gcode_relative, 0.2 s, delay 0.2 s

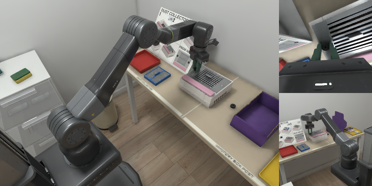R 783 -59 96, 0 0 -100, -36 -93 0, 23. Camera 26 -478 765, 43 55 -72, 73 -68 -7

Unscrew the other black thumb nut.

G91 G1 X-0.1 Y-0.2 Z-0.4 A0.0 B0.1 C24.9 S10.3
